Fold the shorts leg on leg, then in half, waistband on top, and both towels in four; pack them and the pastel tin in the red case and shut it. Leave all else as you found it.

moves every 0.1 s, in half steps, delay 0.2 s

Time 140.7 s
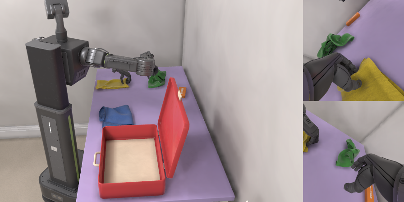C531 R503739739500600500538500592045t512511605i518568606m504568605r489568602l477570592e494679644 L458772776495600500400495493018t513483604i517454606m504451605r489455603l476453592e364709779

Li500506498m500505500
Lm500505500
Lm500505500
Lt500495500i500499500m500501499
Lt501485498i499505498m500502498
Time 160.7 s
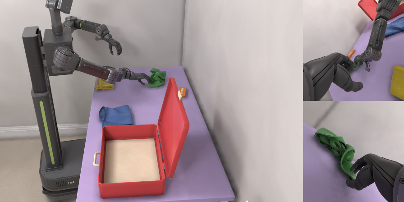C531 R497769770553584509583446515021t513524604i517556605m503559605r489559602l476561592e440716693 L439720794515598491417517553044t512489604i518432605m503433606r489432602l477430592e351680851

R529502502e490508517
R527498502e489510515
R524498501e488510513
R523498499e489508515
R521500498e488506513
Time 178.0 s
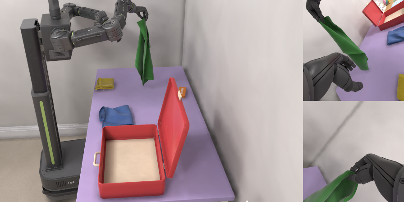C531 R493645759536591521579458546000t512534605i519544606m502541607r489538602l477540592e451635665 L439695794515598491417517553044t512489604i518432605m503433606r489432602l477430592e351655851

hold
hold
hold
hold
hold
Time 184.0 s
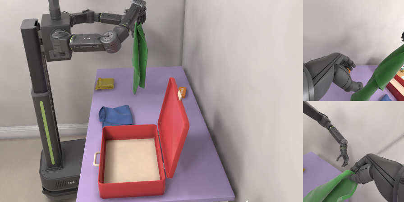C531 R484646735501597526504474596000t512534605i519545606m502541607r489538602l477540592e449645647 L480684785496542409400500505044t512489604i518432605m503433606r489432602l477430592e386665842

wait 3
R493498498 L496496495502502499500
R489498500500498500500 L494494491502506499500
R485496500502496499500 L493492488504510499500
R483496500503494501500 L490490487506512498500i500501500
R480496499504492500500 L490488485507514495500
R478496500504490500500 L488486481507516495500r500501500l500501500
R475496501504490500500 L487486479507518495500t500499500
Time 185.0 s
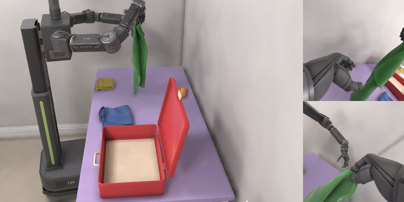C531 R482645736501596527502473596000t512534605i519545606m502541607r489538602l477540592e449645647 L479683783491544411400501510043t512489604i518432605m503433606r489432602l477430592e387664842

R473494502504490500500 L486484475509520496500m500501500
R470494501504490500500 L487484473509522496500i500501500
R470494501505488502500 L487482473509522496500r500501500l500501500
R468496502505488502500 L485482472509524496500t500499500m500501500
R467494502505486502500 L484480470510524494500r500501500
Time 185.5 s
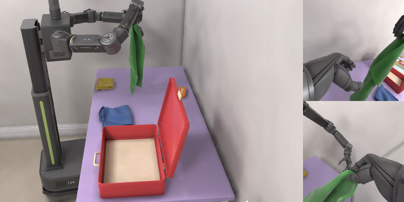C531 R478645736499595530495470595000t512534605i519545606m502541607r489538602l477540592e449647646 L477681779481549415403503523042t512488604i518433605m503433606r489433602l477431592e391663840

R467494502505486502500 L484480470510526494500t500495500i500503500m500502500r500501500
R466494501507486502500 L484480470512526493500t500499500i500501500m500501500r500501500l500501500e530478484
R464494501507486502500e499502498 L483480468511528496500i500501500r500501500e531482479
R464494501506486500500e499502498 L483480468511526496500t500501500m500501500r500501500l500501500e531482479
R465494503506486500500 L483480468511526496500e531484479
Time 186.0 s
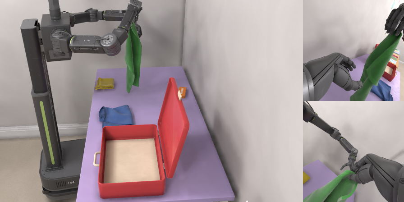C531 R471644737494594533487466593000t512534605i519545606m502541607r489538602l477540592e449649646 L474677774469556423408504540038t512486605i518435606m503435606r490434602l477432592e395660837

R467496502505486502500 L481480469511526496500t500499500i500501500r500501500l500501500
R467494504505486502500 L482480471510526494500
R469494504505488502500 L485480472510524494500m500501500r500501500l500501500
R469494504504488500500 L485482472510524494500t500499500
R470494501504488500500 L485484474511522496500i500501500r500501500l500501500
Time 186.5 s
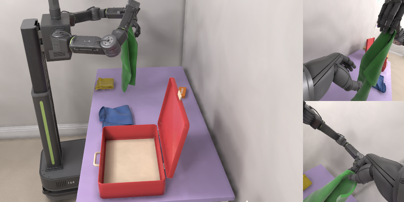C531 R465643738490593536478463590000t512534605i519545606m502541607r489538602l477540592e449650646 L471674768458563435417503556037t512486605i518436606m503436606r490435602l477434592e401657834

R473494502504490500500 L485484474509520496500
R475496501504490500500 L487486477507518497500t500499500i500501500m500501500r500501500
R477496503504492500500 L487488479507518497500
R479496502504492500500 L489488483507516497500i500501500l500501500
R481496501503494501500 L490490485506514498500
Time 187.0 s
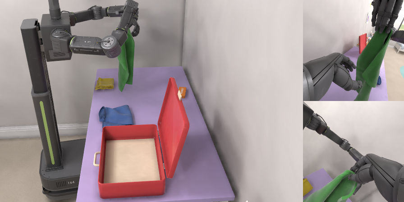C531 R460642739488592538472460587000t512534605i519545606m502541607r489538602l477540592e449652646 L468671763451568446426501568035t513485605i518437606m503437605r490436602l477434592e405654830

R485498500503494501500 L490490487504510499500
R489498500
hold
hold
hold
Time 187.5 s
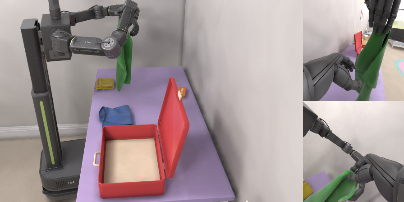C531 R457642739486591539469458585000t512534605i519545606m502541607r489538602l477540592e449652646 L466669761448570452432500573034t513484605i517438606m503438605r490437602l477435592e407653828

hold
hold
hold
hold
L496500500
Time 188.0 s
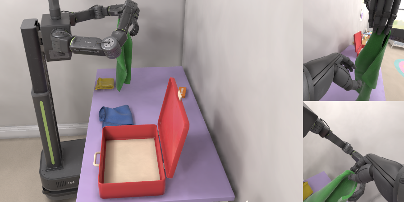C531 R457642739485591539469458585000t512534605i519545606m502541607r489538602l477540592e449652646 L466669761448570452432500574034t513484605i517438606m503438605r490437602l477435592e407653828

hold
hold
L497498499
hold
L497498499
hold
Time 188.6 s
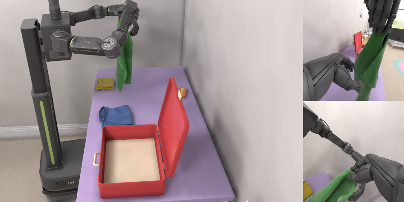C531 R457642739485591539469458585000t512534605i519545606m502541607r489538602l477540592e449652646 L466670761448570452432500574034t513484605i517438606m503438605r490437602l477435592e407653828

hold
hold
hold
hold
hold
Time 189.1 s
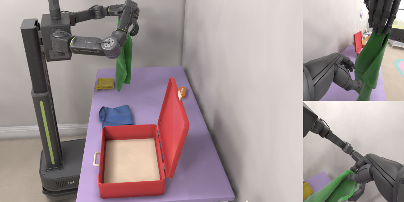C531 R457642739485591539469458585000t512534605i519545606m502541607r489538602l477540592e449652646 L466669761448570452432500574034t513484605i517438606m503438605r490437602l477435592e407653828

hold
hold
hold
hold
hold
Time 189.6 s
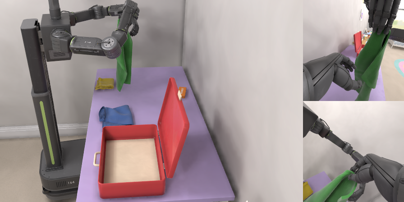C531 R457642739485591539469458585000t512534605i519545606m502541607r489538602l477540592e449652646 L466669761448570452432500574034t513484605i517438606m503438605r490437602l477435592e407653828

hold
hold
hold
hold
hold
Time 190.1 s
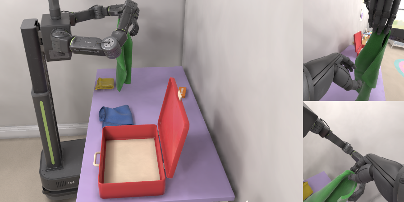C531 R457642739485591539469458585000t512534605i519545606m502541607r489538602l477540592e449652646 L466669761448570452432500574034t513484605i517438606m503438605r490437602l477435592e407653828

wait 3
L497500497499504498500
L498500494499506498500t500499500r500501500
L499502492500510500500
L500504489502512499500
L500506485502514499500
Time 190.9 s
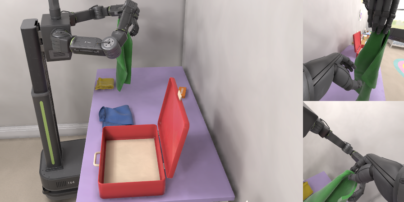C531 R457642739485591539469458585000t512534605i519545606m502541607r489538602l477540592e449652646 L466670761447571453434500575033t513484605i517438606m503438605r490437602l477435592e408653828

L500508483500516500500t500499500i500501500m500501500l500501500
L501512480500518500500e528496472
L500514478500518500500i500501500r500501500l500501500
L500518474500520500500
L500520472500522500500t500499500i500501500l500501500
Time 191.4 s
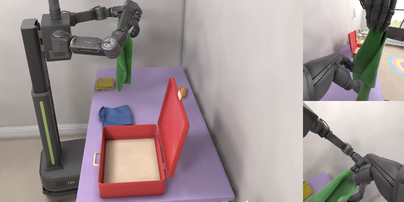C531 R457641739485591539469458585000t512534605i519545606m502541607r489538602l477540592e449652646 L467672758442571460443500582032t513483605i517439605m503438605r490438602l477436592e412653823

L499522470500524500500m500501500e529444454
L499524470501522497500r500501500l500501500e527434453
L495526472501516497500t500499500e524448458
L490528470501510497500i500501500r500501500l500501500e515480473
L478530472t500499500m500501500r500501500e506506493
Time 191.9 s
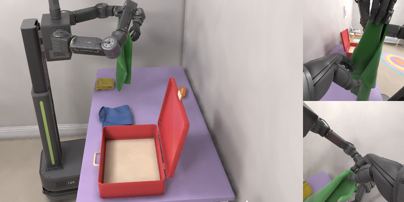C531 R457642739485591539469458585000t512534605i519545606m502541607r489538602l477540592e449652646 L467677752436571469457500590030t513482605i517440605m503439605r490439602l477437592e417645815

L468530474e499524509
L462526481500502500500
L459520488
L458514493
L459510495
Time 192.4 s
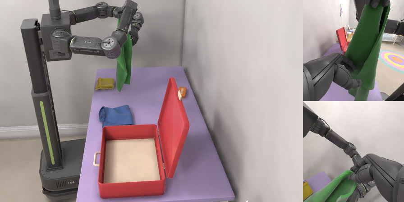C531 R457642739485591539469458585000t512534605i519545606m502541607r489538602l477540592e449652646 L462683747436571471459500591028t513481605i517441605m503440605r490440602l477438592e416647816

L464508497
L470506499
L480502499
hold
hold
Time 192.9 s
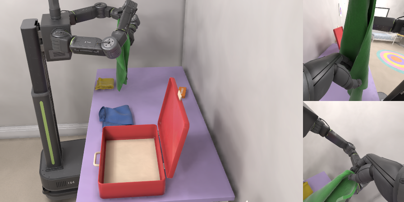C531 R457642739485591539469458585000t512534605i519545606m502541607r489538602l477540592e449652646 L455684747436571471459500591028t513481605i517441605m503440605r490440602l477438592e413647821

hold
hold
hold
hold
hold
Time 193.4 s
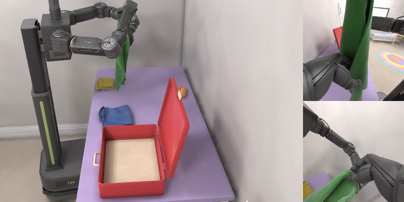C531 R457642739485591539469458585000t512534605i519545606m502541607r489538602l477540592e449652646 L455684747436571471459500591028t513481605i517441605m503440605r490440602l477438592e413647821

hold
hold
hold
hold
hold
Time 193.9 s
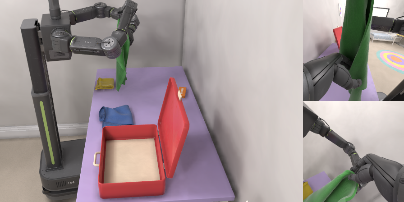C531 R457642739485591539469458585000t512534605i519545606m502541607r489538602l477540592e449652646 L455684747436571471459500591028t513481605i517441605m503440605r490440602l477438592e413647821

hold
hold
hold
hold
hold
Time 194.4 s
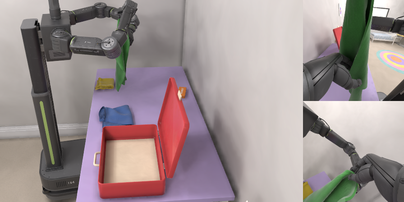C531 R457642739485591539469458585000t512534605i519545606m502541607r489538602l477540592e449652646 L455684747436571471459500591028t513481605i517441605m503440605r490440602l477438592e413647821

hold
hold
hold
hold
hold
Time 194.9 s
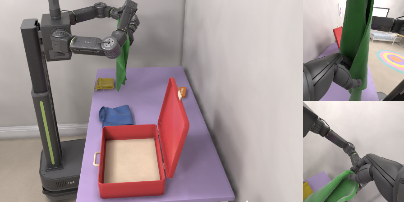C531 R457642739485591539469458585000t512534605i519545606m502541607r489538602l477540592e449652646 L455684747436571471459500591028t513481605i517441605m503440605r490440602l477438592e413647821

hold
hold
hold
hold
hold
hold
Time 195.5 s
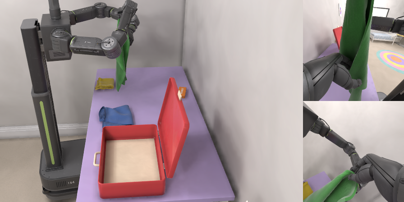C531 R457642739485591539469458585000t512534605i519545606m502541607r489538602l477540592e449652646 L455684747436571471459500591028t513481605i517441605m503440605r490440602l477438592e413647821

Lt500499500i500502500m500501500r500502500l500501500
Lt500497500r500506500l500506500
Lt501488497i500506498m500503499r500506500l500507500
Lt502477493i500512497m500507498r500505500l500506500
Lt502474490i500514496m500508498r500503500
Lt502479490i500512496m500508498r500503500l500502500
Lt502482491i499512496m500506498r500503500l500503500
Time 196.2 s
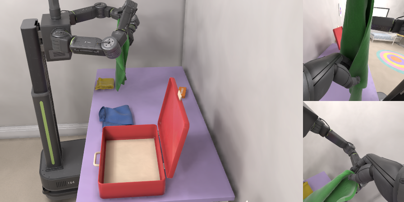C531 R457642739485591539469458585000t512534605i519545606m502541607r489538602l477540592e449652646 L455684747436571471459500591006t514466601i517449604m503446604r490447602l477445592e413647821

Lt502481490i499514495m500506498r500503500l500504500
Lm500506498r500503500
Lt502480490i500515495m501506498r500503500l500503500
Li499516495m501506498
Lt502479489i499516494m500507498r500502500l500502500
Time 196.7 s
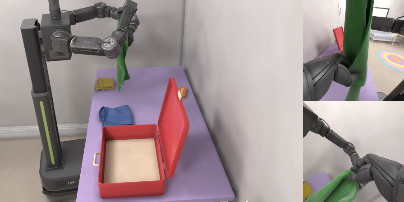C531 R457642739485591539469458585000t512534605i519545606m502541607r489538602l477540592e449652646 L455684747436571471459500591003t514465601i517449604m503450604r490451602l477450592e413647821

Lt502478489i499517494r500502500l500502500
L496500500m500508497r500502500l500502500
Lt503477488i500518493
Lm501508497r500502500l500502500
Lt502476487i498519492
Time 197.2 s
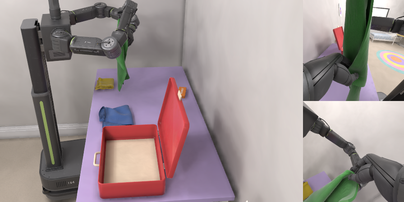C531 R457642739485591539469458585000t512534605i519545606m502541607r489538602l477540592e449652646 L455684747436571471459500591002t514465602i517449605m503451604r490454602l477453592e413647821

Li496518493r500502500
L497498499
Lt503476487i500519492m500505498l500501500
Lt503476487i498520492m500505498r500501500
Ll500501500
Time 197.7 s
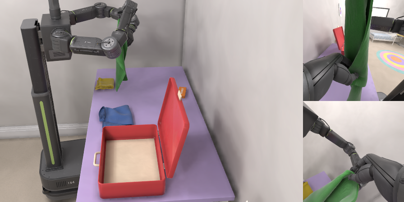C531 R457642739485591539469458585000t512534605i519545606m502541607r489538602l477540592e449652646 L455684746436571471459500591000t514464602i519450606m504455603r490457602l476455592e413647821

Lt503477487m501506498
Lt504476487r500501500l500501500
hold
Li498521491
Lm500507497r500501500l501501500
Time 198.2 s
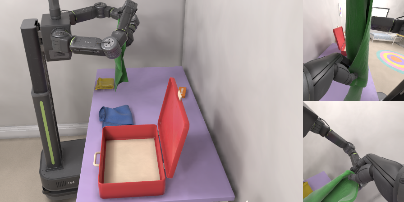C531 R457642739485591539469458585000t512534605i519545606m502541607r489538602l477540592e449652646 L455684746436571471459500591000t512463602i518450606m504455604r490458603l476456592e413647821

hold
Lt504475486
Ll500501500
hold
Li498522491
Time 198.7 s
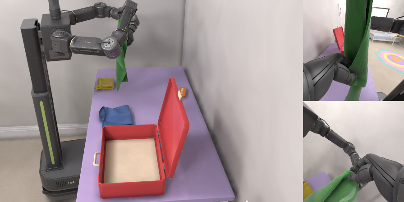C531 R457642739485591539469458585000t512534605i519545606m502541607r489538602l477540592e449652646 L455684746436571471459500591000t512463602i518450606m503455604r490459603l477457592e413647821

Lr500501500
hold
Lt504474485m501507497l500501500
hold
hold
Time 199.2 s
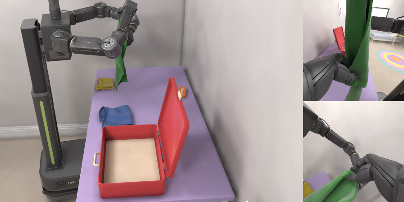C531 R457642739485591539469458585000t512534605i519545606m502541607r489538602l477540592e449652646 L455684746436571471459500591000t513463603i519450607m503456604r490460603l477458592e413647821

Li497522490
hold
hold
hold
Lm501507497
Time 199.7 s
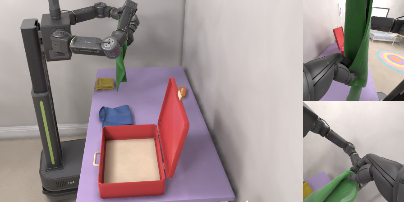C531 R457642739485591539469458585000t512534605i519545606m502541607r489538602l477540592e449652646 L455684746436571471459500591000t512463603i518450607m503456604r490460603l477459592e413647821

hold
hold
hold
hold
hold
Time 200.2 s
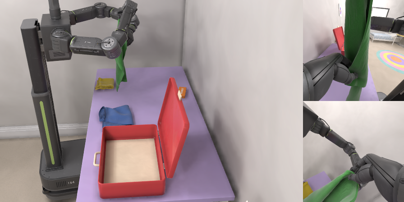C531 R457642739485591539469458585000t512534605i519545606m502541607r489538602l477540592e449652646 L455684746436571471459500591000t512463603i518450607m503456604r490460603l477459592e413647821

hold
hold
hold
hold
hold
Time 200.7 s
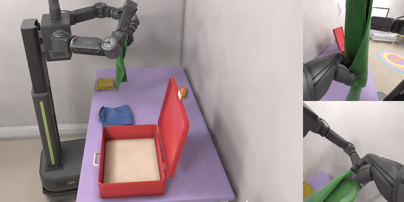C531 R457642739485591539469458585000t512534605i519545606m502541607r489538602l477540592e449652646 L455684746436571471459500591000t512463603i518450607m503456604r490460603l477459592e413647821

R497496497500502500500 L498498501501498497500
R498496494500506500500 L499496503503496497500
R500496494498510501500 L497492503504492494500
R501494491498512501500 L497490503504490494500
R501494491498514501500 L498490505506490493500e488498513
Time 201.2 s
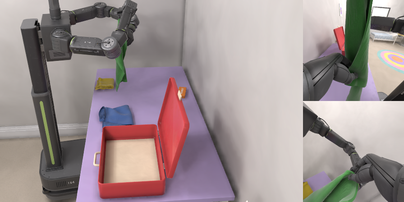C531 R457641739486591540471458586000t512534605i519545606m502541607r489538602l477540592e449652645 L455684747437572471457500590000t512463603i518450607m503456604r490460603l477459592e412647822

R500494489498514501500 L498488505506488493500e490500513
R502494488498516501500 L498488505506488493500
R503494486498518501500e489484477 L498486507505486491500
R503494486496520501500e488484475 L499484509507486491500e482482516
R502496484496522501500 L498482507507484491500
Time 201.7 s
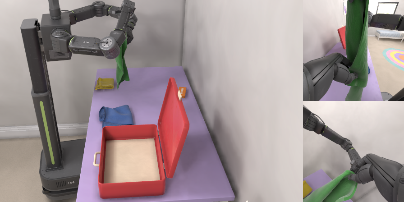C531 R458641737490591540480459589000t512534605i519545606m502541607r489538602l477540592e447651641 L456682748443576469450498587000t512463603i518450606m503456604r490460603l477459592e409645825

R504494483496522500500 L497480510509484490500
R503498481496524500500 L497482510509482490500
R505496481496524501500 L500478511510482487500
R505498481496526501500 L500476511510480487500
R507498480496528501500 L498476512510480487500
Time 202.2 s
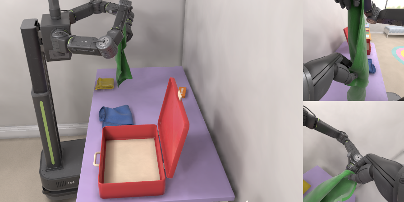C531 R459640733495592538495462592000t512534605i519545606m502541607r489538602l477540592e444648636 L456678750453582467440497580000t511463603i518450606m503456604r490460603l477459592e405640829

R505500479496528501500 L498476512510478487500
R505500479494528502500 L498474512512478487500
R506504476494528502500 L499474513512478487500
R506504478494530500500 L499472513512478487500
R506506478496532500500 L498472512511478485500
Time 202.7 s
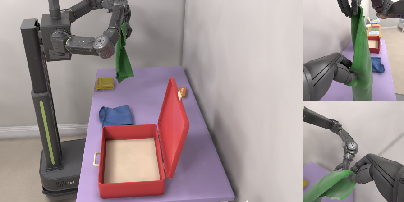C531 R461641729501593536514465593000t512534605i519544606m502541607r489538602l477540592e441645631 L457674752465588468429497570000t511463603i518451606m503455605r490460603l477459592e399634832

R506506478496532500500 L500470511511476485500
R506508478494532502500 L500470511511476485500e472454500
R506510478494530502500 L500470511512476487500
R506512478494530502500 L500472511512476487500
R507514480494530502500 L499472509514476486500
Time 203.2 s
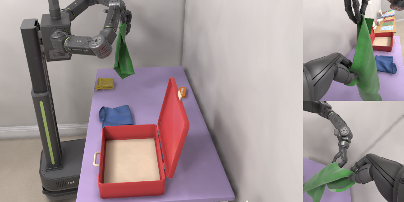C531 R463642725507595531534468588000t512534605i519544606m502541607r489538602l477540592e438643626 L458669755479593470418500557000t511463602i518451606m503455605r490460603l477459592e393625833

R506514483494532502500 L500472506513478484500
R506514483496532501500 L500472506511478485500
R505516485496530500500 L500474504512478487500
R505516485496530500500e493490492 L500474504512478487500
R506514487494530500500 L501476502512478487500
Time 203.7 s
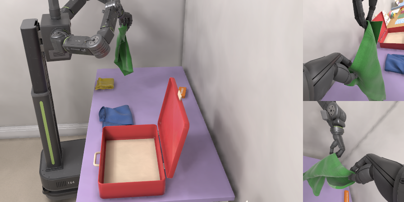C531 R466646721512596526553472580000t512535605i519544606m502541607r489538602l477540592e436642624 L459663756493597476410504543000t511463602i518451606m503455605r490460603l477459592e388616831

R506514487494528502500 L501476502512478487500
R504514490494528502500 L501478502510478487500
R503514490496526501500 L501480502510480487500
R503514492496526501500e499486503 L500482500510480487500e488462475
R503514492496524501500e497480503 L500484500510482487500e490464474
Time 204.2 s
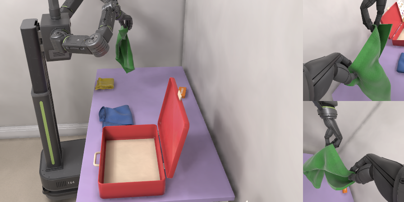C531 R467649718516597520568475569000t512535605i519544606m502541607r489538602l477540592e435640624 L460659757505599484405510530000t510462602i518451606m502455605r490460603l477459592e385608827

R503512492496524500500e497478503 L500484500508482488500e492468473
R502510493496522500500e498480505 L500484500509484490500e495472476
R502510493496520500500e498478507 L502486499507484491500
R502508495496518501500e500482506 L502488499508486493500
R502508495496518501500e498482507 L499490498508488493500e506492487
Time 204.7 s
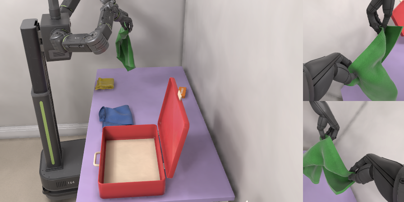C531 R468652717518597515578477558000t512535605i519544606m502542607r489538602l477540592e435636624 L461656757514599491403516519000t510462602i518451606m502454605r490460603l477459592e383602822

R502508495496516501500e498482507 L499490498506488493500e508498493
R500506496498514501500e498482505 L497492499506490493500e509504496
R501506497498512501500 L498492501504490494500
R499504498498510501500e498482505 L498494501504492494500
R499502498498508501500
